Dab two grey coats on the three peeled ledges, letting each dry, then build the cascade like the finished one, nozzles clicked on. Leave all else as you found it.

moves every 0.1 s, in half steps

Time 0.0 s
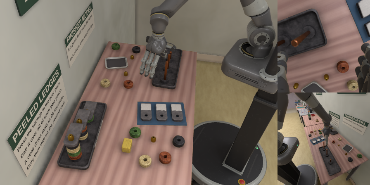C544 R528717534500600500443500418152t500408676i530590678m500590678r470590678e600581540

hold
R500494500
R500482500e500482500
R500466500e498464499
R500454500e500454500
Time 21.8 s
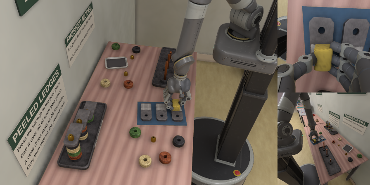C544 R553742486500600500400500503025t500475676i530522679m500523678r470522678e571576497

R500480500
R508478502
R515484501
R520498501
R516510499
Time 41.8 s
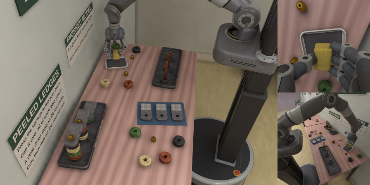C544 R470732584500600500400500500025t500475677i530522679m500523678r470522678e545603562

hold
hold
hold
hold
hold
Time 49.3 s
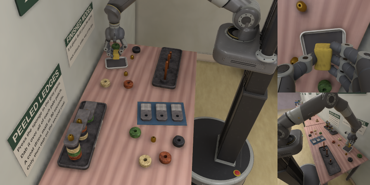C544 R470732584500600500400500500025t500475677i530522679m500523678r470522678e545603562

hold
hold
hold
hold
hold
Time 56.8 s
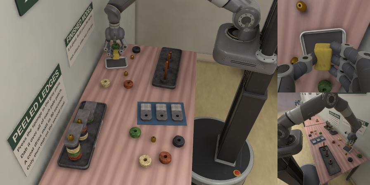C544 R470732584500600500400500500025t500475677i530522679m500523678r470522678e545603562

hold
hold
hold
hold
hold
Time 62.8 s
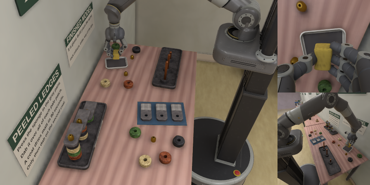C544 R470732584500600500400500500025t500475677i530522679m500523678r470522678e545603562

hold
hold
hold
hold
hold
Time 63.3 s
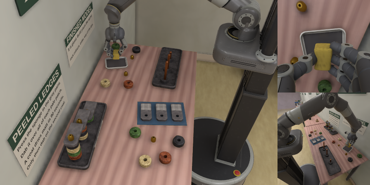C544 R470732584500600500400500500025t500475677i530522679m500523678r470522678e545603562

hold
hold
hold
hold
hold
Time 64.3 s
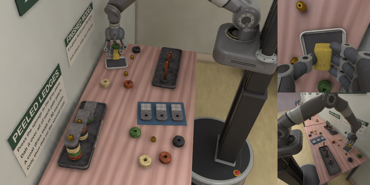C544 R470732584500600500400500500025t500475677i530522679m500523678r470522678e545603562

hold
hold
hold
hold
hold
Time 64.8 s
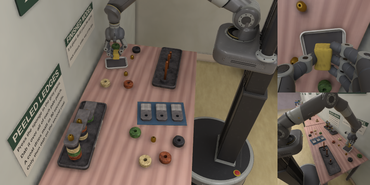C544 R470732584500600500400500500025t500475677i530522679m500523678r470522678e545603562

hold
hold
hold
hold
hold
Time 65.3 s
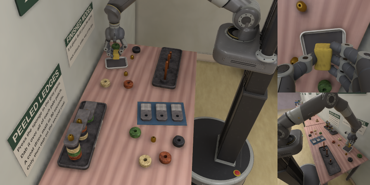C544 R470732584500600500400500500025t500475677i530522679m500523678r470522678e545603562

hold
hold
hold
hold
hold
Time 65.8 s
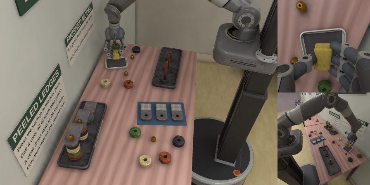C544 R470732584500600500400500500025t500475677i530522679m500523678r470522678e545603562

hold
hold
hold
hold
hold
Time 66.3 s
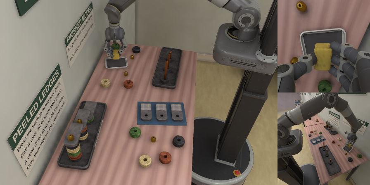C544 R470732584500600500400500500025t500475677i530522679m500523678r470522678e545603562

hold
hold
hold
hold
hold
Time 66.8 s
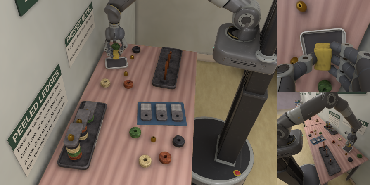C544 R470732584500600500400500500025t500475677i530522679m500523678r470522678e545603562

hold
hold
hold
hold
hold
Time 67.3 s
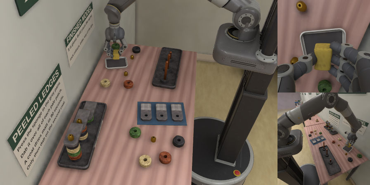C544 R470732584500600500400500500025t500475677i530522679m500523678r470522678e545603562

hold
hold
hold
hold
hold
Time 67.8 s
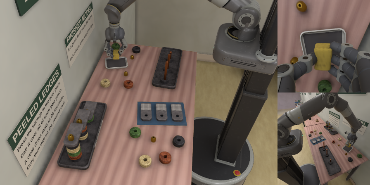C544 R470732584500600500400500500025t500475677i530522679m500523678r470522678e545603562

hold
hold
hold
hold
hold
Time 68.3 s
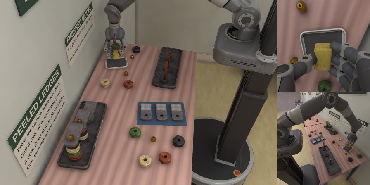C544 R470732584500600500400500500025t500475677i530522679m500523678r470522678e545603562

hold
hold
hold
hold
hold
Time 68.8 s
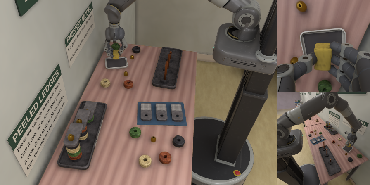C544 R470732584500600500400500500025t500475677i530522679m500523678r470522678e545603562

hold
hold
hold
hold
hold
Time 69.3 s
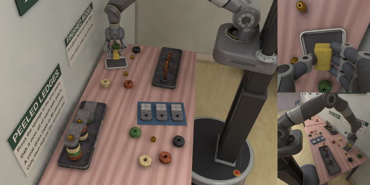C544 R470732584500600500400500500025t500475677i530522679m500523678r470522678e545603562

hold
hold
hold
hold
hold
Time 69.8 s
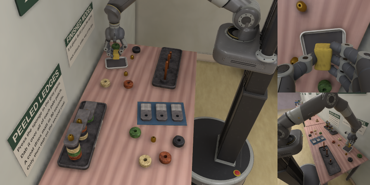C544 R470732584500600500400500500025t500475677i530522679m500523678r470522678e545603562

hold
hold
hold
hold
hold
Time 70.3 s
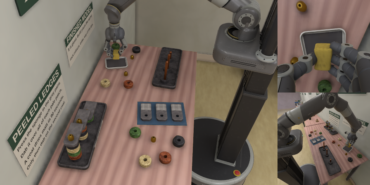C544 R470732584500600500400500500025t500475677i530522679m500523678r470522678e545603562

hold
hold
hold
hold
hold
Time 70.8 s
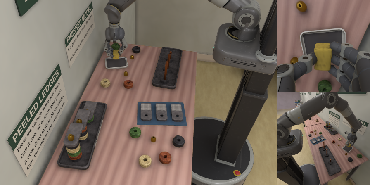C544 R470732584500600500400500500025t500475677i530522679m500523678r470522678e545603562

hold
hold
hold
hold
hold
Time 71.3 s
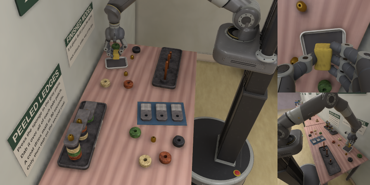C544 R470732584500600500400500500025t500475677i530522679m500523678r470522678e545603562

hold
hold
hold
hold
hold
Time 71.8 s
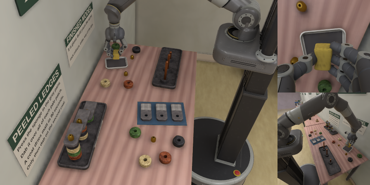C544 R470732584500600500400500500025t500475677i530522679m500523678r470522678e545603562

hold
hold
hold
hold
hold
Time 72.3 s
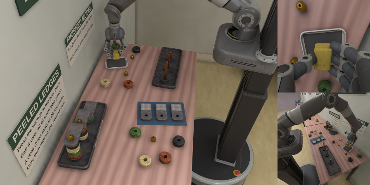C544 R470732584500600500400500500025t500475677i530522679m500523678r470522678e545603562

hold
hold
hold
hold
hold
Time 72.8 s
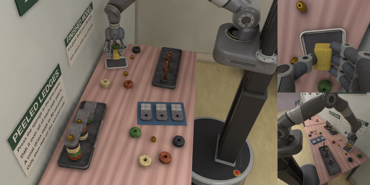C544 R470732584500600500400500500025t500475677i530522679m500523678r470522678e545603562

hold
hold
hold
hold
hold
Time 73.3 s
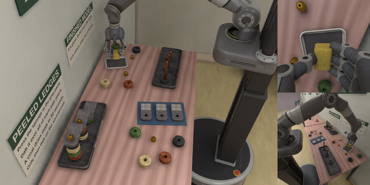C544 R470732584500600500400500500025t500475677i530522679m500523678r470522678e545603562

hold
hold
hold
hold
hold
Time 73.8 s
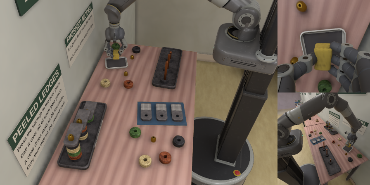C544 R470732584500600500400500500025t500475677i530522679m500523678r470522678e545603562

hold
hold
hold
hold
hold
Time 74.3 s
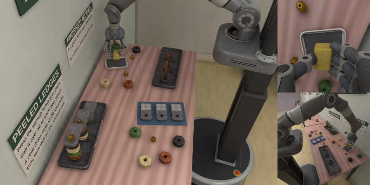C544 R470732584500600500400500500025t500475677i530522679m500523678r470522678e545603562

hold
hold
hold
hold
hold
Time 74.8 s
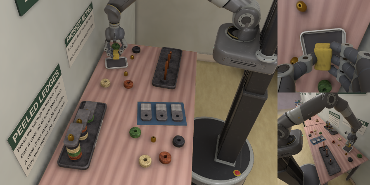C544 R470732584500600500400500500025t500475677i530522679m500523678r470522678e545603562

hold
hold
hold
hold
hold
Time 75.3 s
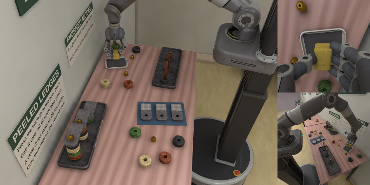C544 R470732584500600500400500500025t500475677i530522679m500523678r470522678e545603562

hold
hold
hold
hold
hold
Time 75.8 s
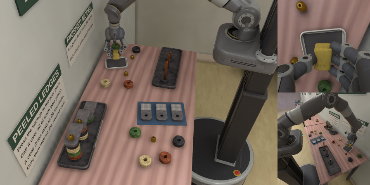C544 R470732584500600500400500500025t500475677i530522679m500523678r470522678e545603562

hold
hold
hold
hold
hold
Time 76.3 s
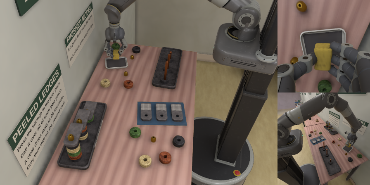C544 R470732584500600500400500500025t500475677i530522679m500523678r470522678e545603562

hold
hold
hold
hold
hold
